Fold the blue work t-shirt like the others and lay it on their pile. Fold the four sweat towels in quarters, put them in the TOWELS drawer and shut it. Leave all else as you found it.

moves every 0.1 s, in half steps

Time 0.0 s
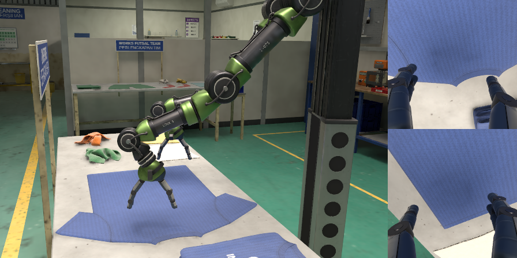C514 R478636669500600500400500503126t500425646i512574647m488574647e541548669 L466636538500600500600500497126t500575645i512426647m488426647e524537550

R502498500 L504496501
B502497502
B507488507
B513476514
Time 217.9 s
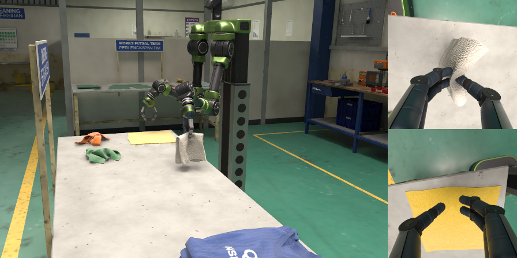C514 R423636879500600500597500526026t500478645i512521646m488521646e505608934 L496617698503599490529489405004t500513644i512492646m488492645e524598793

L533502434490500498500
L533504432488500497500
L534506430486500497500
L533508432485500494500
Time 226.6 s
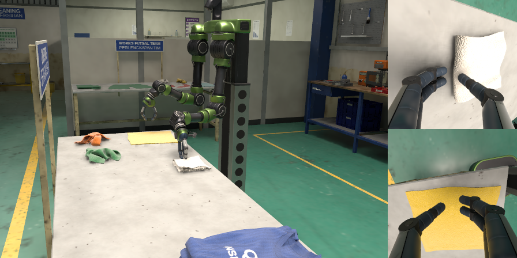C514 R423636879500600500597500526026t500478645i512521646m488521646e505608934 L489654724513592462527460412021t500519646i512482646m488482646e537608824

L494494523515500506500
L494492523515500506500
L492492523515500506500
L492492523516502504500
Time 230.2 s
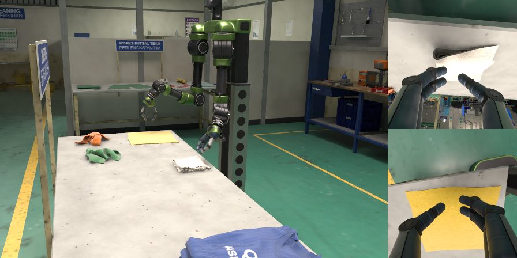C514 R423636879500600500597500526026t500478645i512521646m488521646e505608934 L512642714441578481531500405021t500519646i512482646m488482646e544608828

L551520451490496531500
L541518459492498525500
L532514469493498519500
L519508482
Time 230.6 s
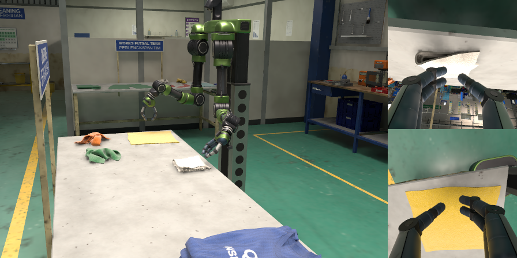C514 R423636879500600500597500526026t500478645i512521646m488521646e505608934 L519645707430568477532500405021t500519646i512482646m488482646e544608823

L510502492
hold
hold
hold
Rt500491500i500509500m500509500 L494494507499500498500t500509500i500492500m500492500
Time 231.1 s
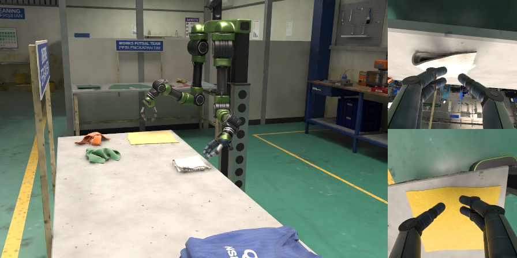C514 R423636879500600500597500526026t500478645i512521646m488521646e505608934 L520645706430567476532500405021t500519646i512482646m488482646e545608822

Rt500490500i500510500m500510500 L489492510499502496500t500513500i500487500m500487500
L482488514500504494500
R502500500 L480484516500506490500i500493500
L475482518499506487500
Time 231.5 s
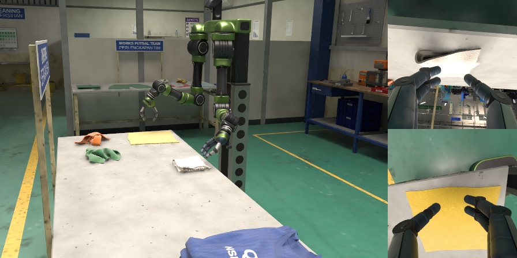C514 R423636879500600500597500526045t500468645i512530646m488530647e505608934 L517644708432570477530499405045t500531646i512470647m488470647e544608824

L472480520499506487500
L467478525500508485500
R502500500 L464476530500508484500
L458474535498510483500
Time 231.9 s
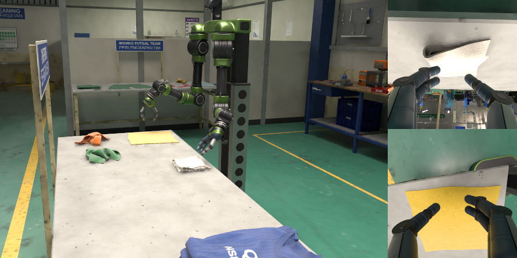C514 R423636879500600500597500526046t500468645i512531646m488531647e505608934 L512641712438575480526496404046t500532646i512469647m488469647e544608826

R500500500 L455474538499510481500
R500500500 L450476543499510479500
R500500498 L446476550500512477500
R502500499 L443478554500512477500
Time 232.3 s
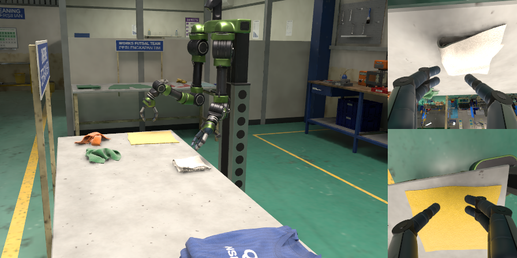C514 R423636879500600500597500526046t500468645i512531646m488531647e505608934 L503637719446583483520492402046t500532646i512469647m488469647e543608830

R502500499 L442480558500512477500
L442486560500512477500
R502502499 L441490562498514477500
L440494565497522479500
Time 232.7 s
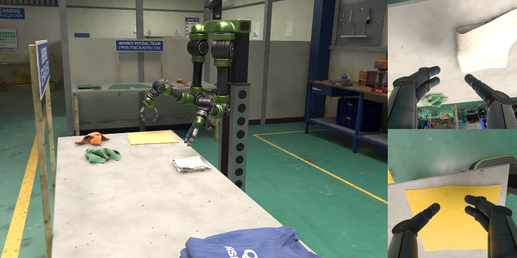C514 R424636878500600500597500526046t500468645i512531646m488531647e505608934 L493635729457589485511489401046t500532646i512469647m488469647e544608833

L437496571497532479500
R502500499 L435498577497538481500
L432498582497542481500
R502500499 L431498588497542481500
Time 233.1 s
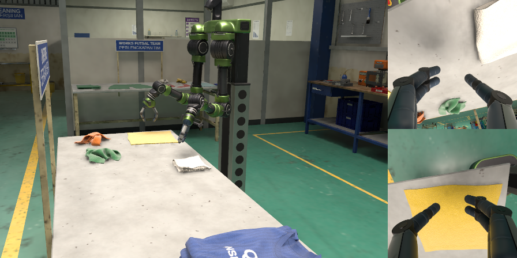C514 R424637878500600500597500526046t500468645i512531646m488531647e505608934 L482635742467594491489487401046t500532646i512469647m488469647e546608835

R500500498 L430498592497542481500
R500502498 L429498596497540481500
L428498598497540481500
R502502499 L430498598496540483500
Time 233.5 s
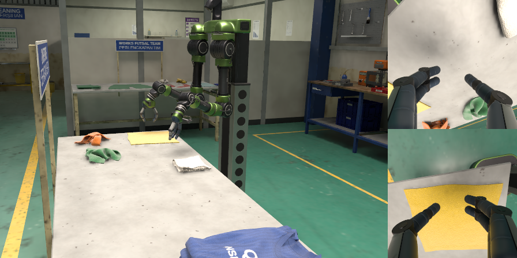C514 R424637877500600500597500526046t500468645i512531646m488531647e505608933 L470635758477597495464487407046t500532646i512469647m488469647e547608835

L434498599496542483500
R502500499 L439498596497542481500
R502500499 L441498595497540481500
L447498590498538485500
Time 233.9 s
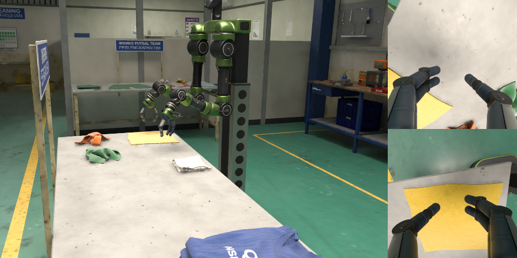C514 R424637877500600500597500526046t500468645i512531646m488531647e504608933 L459635774488599496442490419046t500532646i512469647m488469647e546608833

R502502499 L452498587499538489500
R502502499 L456500586502536492500
L458502584501536494500
R502500499 L459504582501534494500
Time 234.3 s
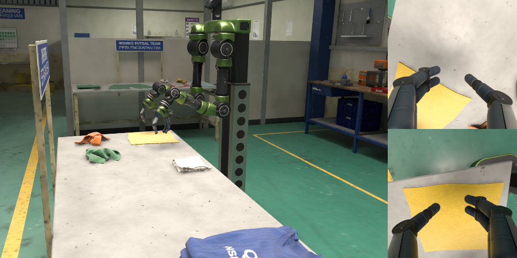C514 R424638876500600500597500526046t500468645i512531646m488531647e504608933 L451635789494600498425494434046t500532646i512469647m488469647e544608831

R502500499 L462506579501534496500
R500500498 L465506576501532496500
R500500498 L468506570503532497500
R502500499 L471506565501530496500
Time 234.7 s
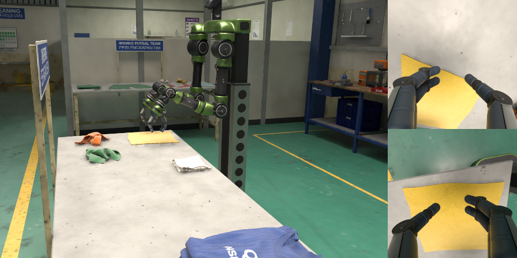C514 R424638876500600500597500526046t500468645i512531646m488531647e504608933 L444636803497600499413496450046t500532646i512469647m488469647e541608831

R502500499 L473506557501526496500
L479506552501524496500
L482506549502522499500
R502500499 L485504542500520498500
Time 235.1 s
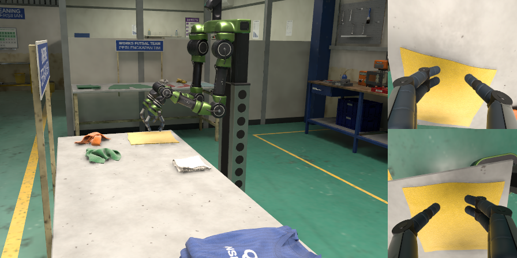C514 R424638876500600500597500526046t500468645i512531646m488531647e504608933 L440637812499600499407499464046t500532646i512469647m488469647e539608830

L486504538500516498500
L490502531500514498500
L492502525500512498500
L496502517
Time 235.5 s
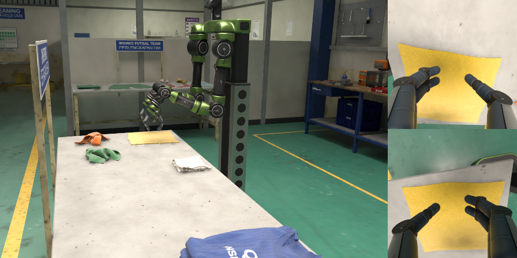C514 R424638875500600500597500526046t500468645i512531646m488531647e504608933 L438638818500600499404500473046t500532646i512469647m488469647e537608831

hold
hold
L502498500
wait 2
R502514500 L502512499
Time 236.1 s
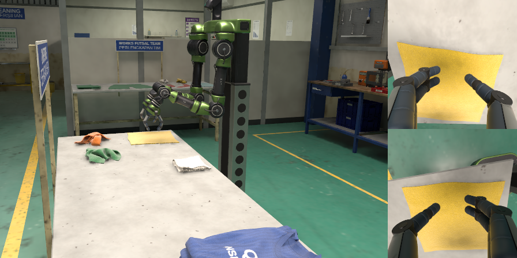C514 R424638875500600500597500526046t500468645i512531646m488531647e504608933 L437638819500600499403500474046t500532646i512469647m488469647e536608831

R502528500 L504528499
R504546499500502500500 L506548500500502500500
R506558500 L509558498
R506564500500502500500 L509564498
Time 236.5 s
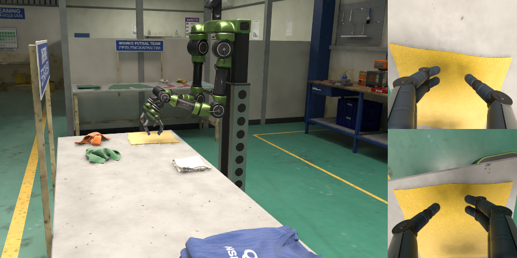C514 R424646875500600500597500525046t500468645i512531646m488531647e506608934 L438646818501600500403500475046t500532646i512469647m488469647e539608831

R506564500500502500500 L509564498501502502500
R506558500 L508558500
R506548500 L506548500
R504530501 L504530499
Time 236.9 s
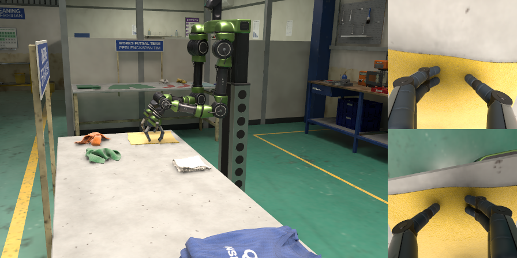C514 R425656875500600500597500524046t500468645i512531646m488531647e507608935 L439656818500600500403500476046t500532646i512469647m488469647e542608831

R502514500
hold
hold
hold
Rt500505500i500496500m500496500 Lt500495500i500504500m500504500
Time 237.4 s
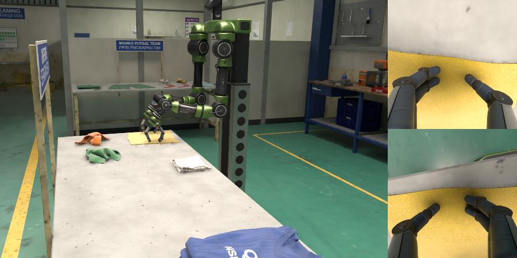C514 R425657875500600500597500524046t500468645i512531646m488531646e507608935 L439656818499600500403499476046t500532645i512469646m488469646e542608831

hold
Lt500495500
Rt500505500i500496500m500496500 Lt500495500i500504500m500504500
Rt500505500m500496500 Lt500495500i500504500m500504500
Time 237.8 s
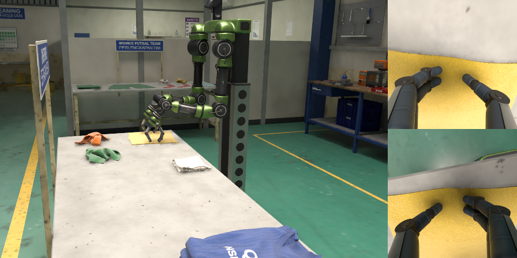C514 R425657875500600500597500524037t500474645i512527646m488527646e507608935 L439656818499600500403499476037t500527645i512473646m488473646e542608831

Ri500496500m500496500 Lt500495500m500504500
Rt500505500m500496500 Lt500495500i500504500m500504500
Rt500505500i500497501m500496501 Lt500495500m500504500
Ri500497501m500496501 Lt500495500i500504500
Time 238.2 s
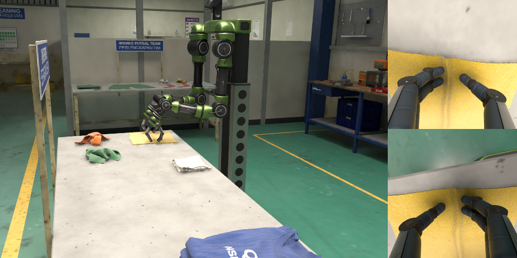C514 R425657875500600500597500524028t500479645i512524646m488523646e507608935 L439656818499600500403499476028t500521645i512477646m488477646e542608831

Rt500505500i500497501m500496500 Li500503501m500504501
Rt500505500i500496500m500495500 Lt500496501i500503501
Ri500496500m500495500 Lt500496501i500503501m500504501
Rt500505500i500496500 Lt500495500i500504500m500505500
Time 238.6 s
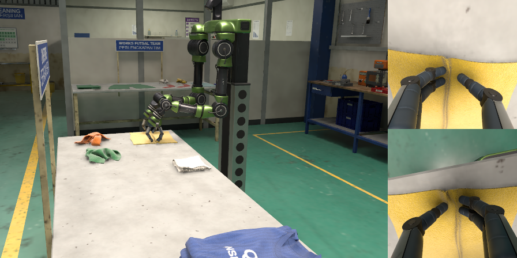C514 R425656875500600500597500524018t500484645i512520646m488518646e507608935 L439656818499600500403499476020t500517646i512481646m488481647e542608831

Rt500505500i500496500m500496500 Lt500494500i500505500m500505500
Rt500505500i500496500m500496500 Lt500494500i500505500m500505500
Rt500505500i500497501m500496500 Lt500495500m500505500
Rt500505500i500497501m500496500 Lt500495500i500504500m500505500
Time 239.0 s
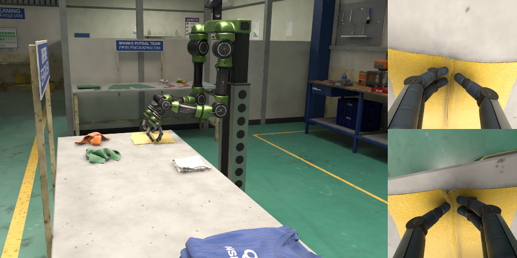C514 R425656875500600500597500524010t500488646i512516646m488515646e507608935 L439656818499600500403499476011t500512646i512484647m488485647e542608831

Rt500505500i500496501m500495500 Lt500499500i500505500m500505500
Rt500505500i500496500 Li500505500m500506500
Rt500501500i500495500m500494500 Li500506500m500506500
Ri500494500m500494500 Li500506499m500507499
Rm500493499 Li500507499m500508499
Ri500493499m500498499 Li500507499m500502499
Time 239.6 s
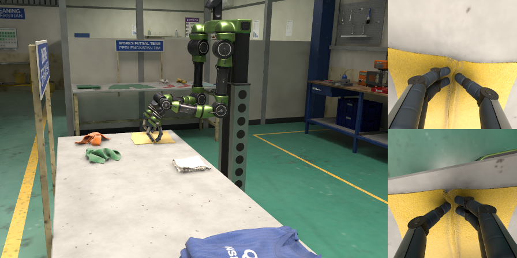C514 R425656875500600500597500524006t500489646i512511648m488512648e507608935 L439656818499600500403499476007t500513646i512489647m488489648e542608831

Rt500507498i500495498m500494498
Rt500516492i500488494m500487494 Lt500489495i500508496m500510495
Rt500525486i500481491m500480491 Lt500479490i500515493m500518492
Rt500526484i500479489m500478489 Lt500473484i500521489m500524488
Rt500524486i500479490m500479490 Lt500476486i500520490m500522489
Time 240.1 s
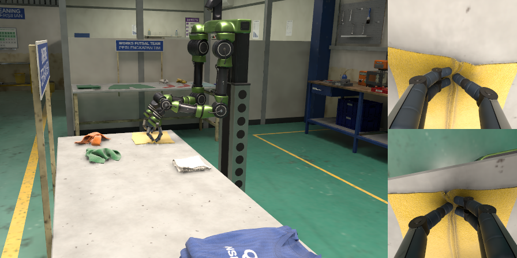C514 R425656875500600500597500524000t500493644i512510646m488510646e507608935 L439656818499600500403499476001t500509644i512491646m488491647e542608831

hold
Li500519491
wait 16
R501492502 L502492500
R501476502 L502476500
R500454502 L502454499
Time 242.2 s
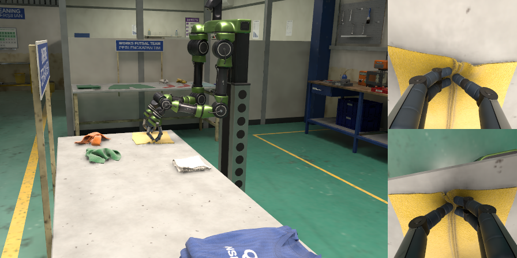C514 R425655875500600500597500524000t500493644i512510646m488509646e507608935 L439655818500600500403500476000t500508644i512491646m488492646e542608831

R500434502 L504432499
R501424502 L508418500
R503418503 L508414502
R503418503 L510414502
